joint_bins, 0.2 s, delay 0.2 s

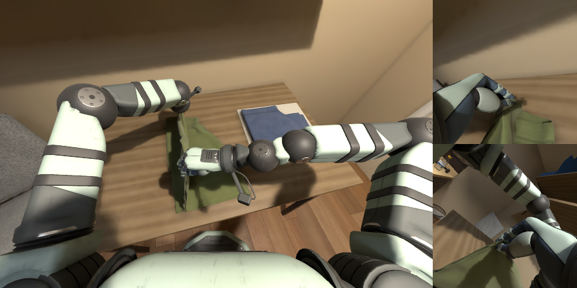R joints 100 42 84 140 14 10 -81, 303 83 1018, 4 57 -82, 7 82 57, 0, tips 10 32 104, 18 41 105, 2 41 106, -11 38 102. L joints 109 10 50 72 58 23 34, 691 163 904, 44 -18 -88, -59 -80 -13, 0, tips 9 -33 104, 18 -40 105, 3 -44 107, -10 -38 102. Torso joints 681. Base. Head 0 55. Camera 127 0 1403, 57 0 -82, 0 -100 0

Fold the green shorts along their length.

123 144 123 128 125 113 114 0 128 128 128 128 128 128 128 128 128 128 128 128 126 125 128 125 128 128 128 0 128 128 128 128 128 128 128 128 128 128 128 128 128 128 128 128 128 128
